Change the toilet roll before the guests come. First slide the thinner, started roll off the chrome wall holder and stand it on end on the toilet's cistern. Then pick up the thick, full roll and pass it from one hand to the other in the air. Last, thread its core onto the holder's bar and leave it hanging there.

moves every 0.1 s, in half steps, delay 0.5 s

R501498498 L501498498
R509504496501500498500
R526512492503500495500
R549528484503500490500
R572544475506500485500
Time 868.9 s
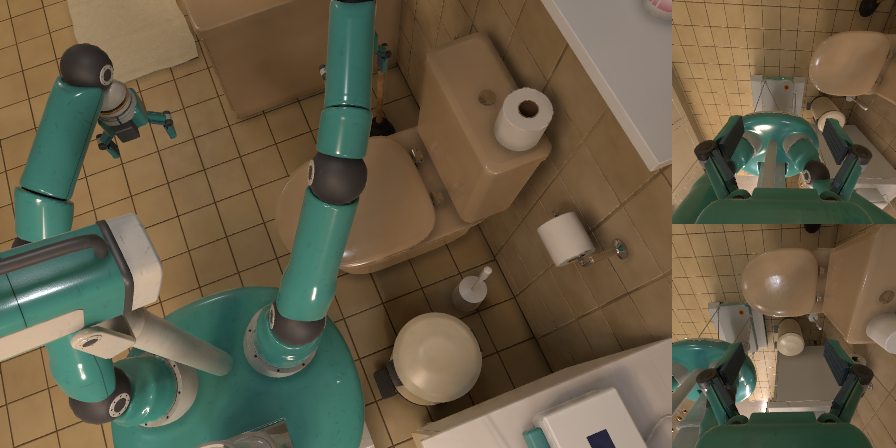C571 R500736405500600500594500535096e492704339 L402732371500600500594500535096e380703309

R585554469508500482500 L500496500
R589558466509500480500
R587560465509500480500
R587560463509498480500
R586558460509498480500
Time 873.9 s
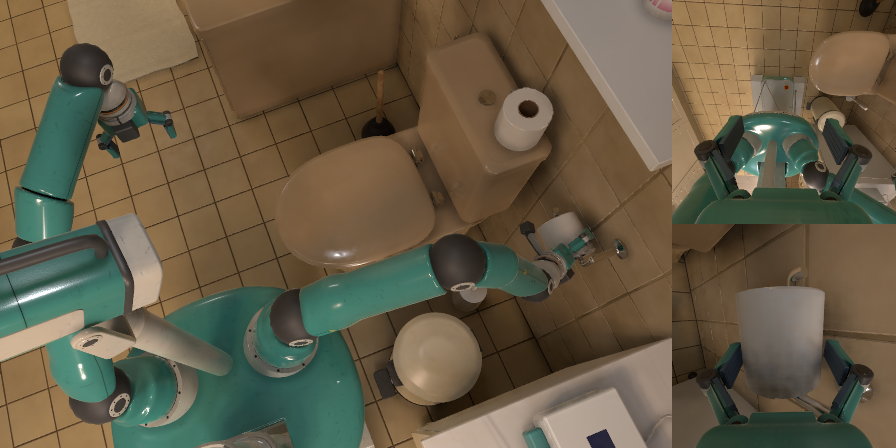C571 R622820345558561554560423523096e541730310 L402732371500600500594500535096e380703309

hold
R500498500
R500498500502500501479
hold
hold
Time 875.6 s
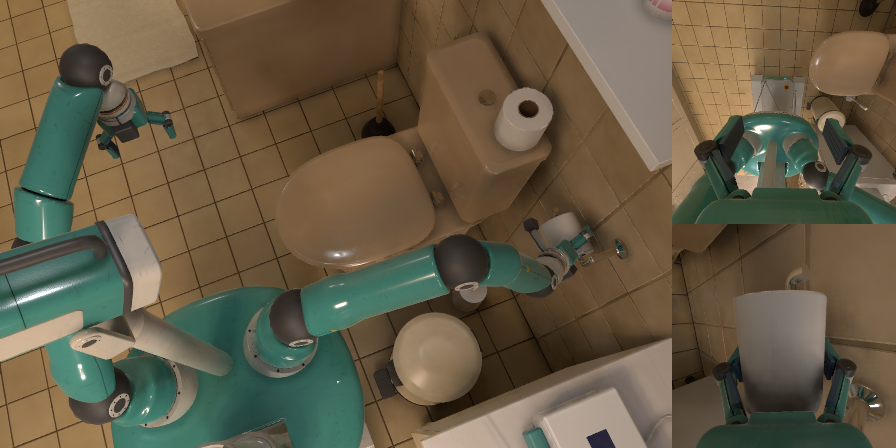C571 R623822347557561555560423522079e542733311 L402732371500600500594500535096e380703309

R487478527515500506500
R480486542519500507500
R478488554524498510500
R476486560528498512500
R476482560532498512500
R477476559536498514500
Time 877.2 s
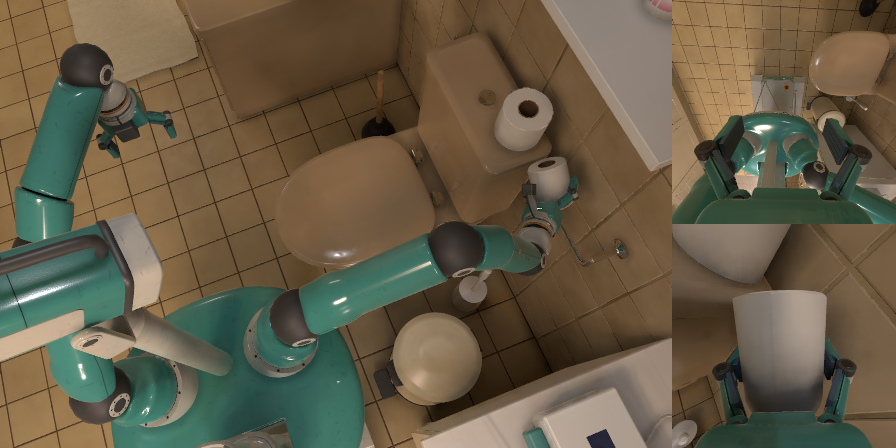C571 R612802377545528585577440479079e540731317 L402732371500600500594500535096e380703309

R481428493478508466500
R479428500477508468500
R478432510479506469500
R475436523478504471500
R475442534476502470500
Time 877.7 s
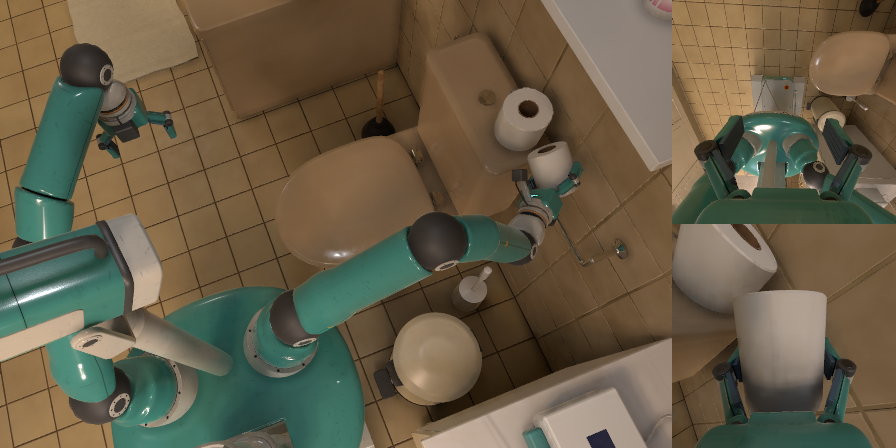C571 R608783375556524579560422481079e529716316 L402732371500600500594500535096e380703309

R474448545473500470500
R475462555471496474500
R476470560469494477500
R480478562467490481500
R482482563467488485500
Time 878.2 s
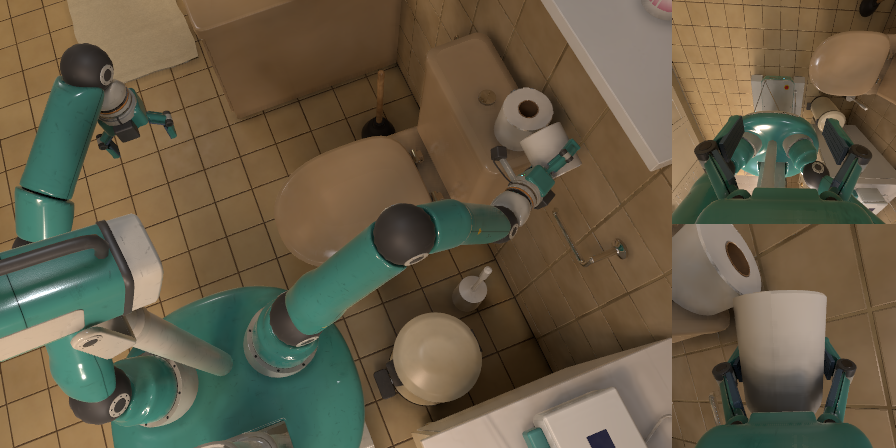C571 R602766379566522571534406498079e515704315 L402732371500600500594500535096e380703309

R486486564465486489500
R487488562465484493500
R489490558465484496500
R490490557465484496500
R490492557464486495500
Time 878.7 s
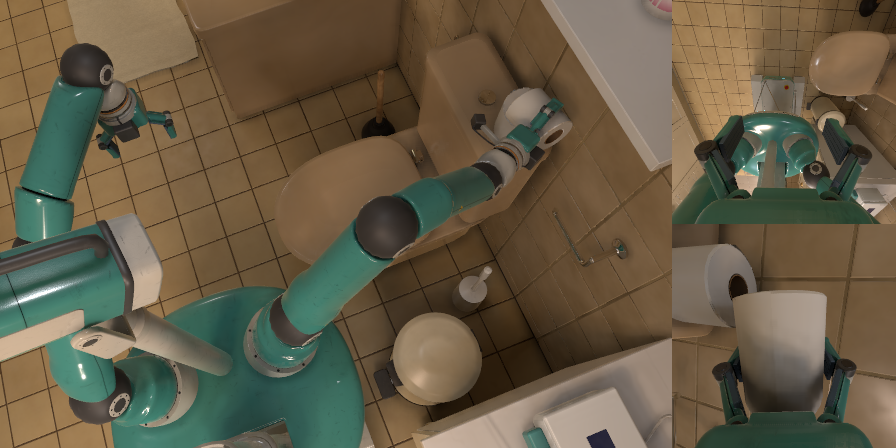C571 R596759395567529569514405527079e510702317 L402732371500600500594500535096e380703309

R487494555463486497500
R485496554464488495500
R482500554465490493500
R484506555465494489500
R481514556465496484500
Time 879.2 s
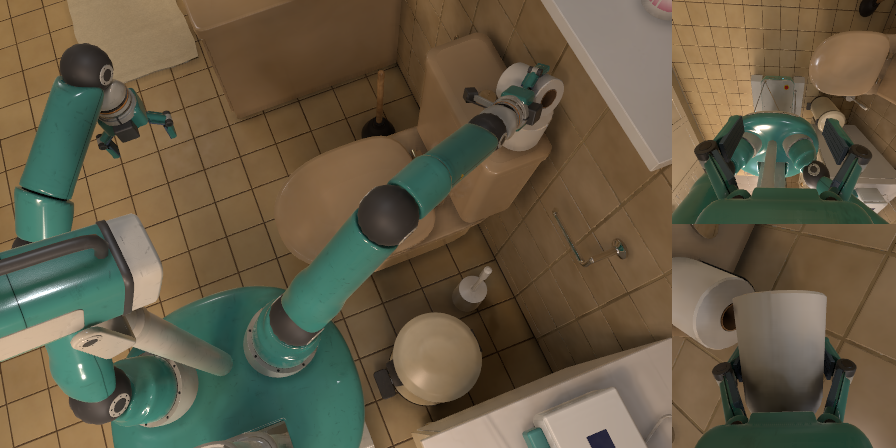C571 R592757413559551563502421561079e512706324 L402732371500600500594500535096e380703309

R482522554468500479500
R481528552470502476500
R480534551471502474500
R481538549475504471500
R478540545476504470500
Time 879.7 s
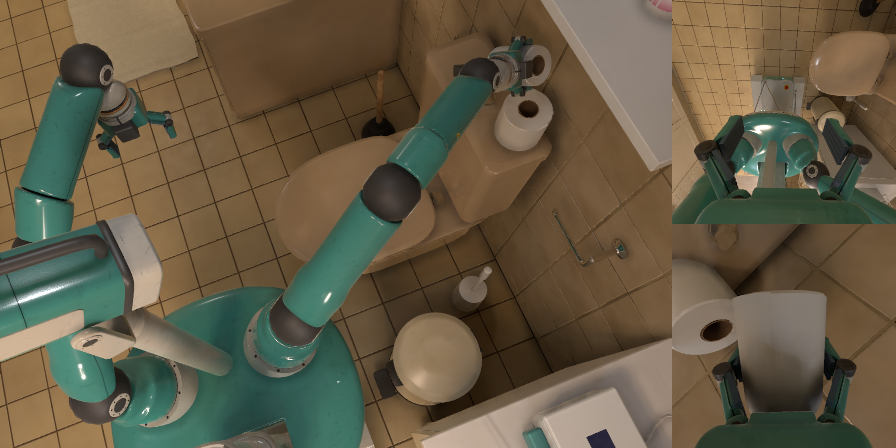C571 R588759428561564548491446584079e514715338 L402732372500600500594500535096e380703309

R478542542477504468500
R475544539477504468500
R473546535478504466500
R472546532480502467500
R472542528481502468500
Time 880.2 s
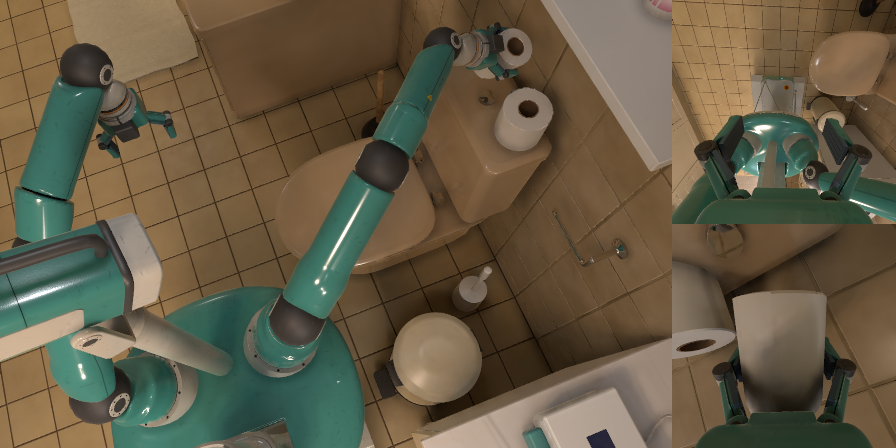C571 R582770441577556530483472595079e510729356 L402732372500600500594500535096e380703309

R477534519487502474500
R484522512491502483500
R494508503495500493500
hold
R501498498500500500500
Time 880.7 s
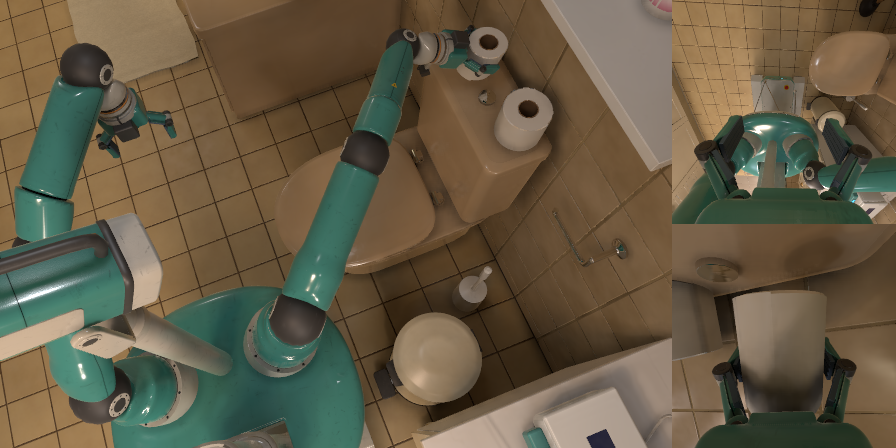C571 R576781449591538519482494598079e502749370 L402732372500600500594500535096e380703309

hold
hold
hold
hold
R501494498
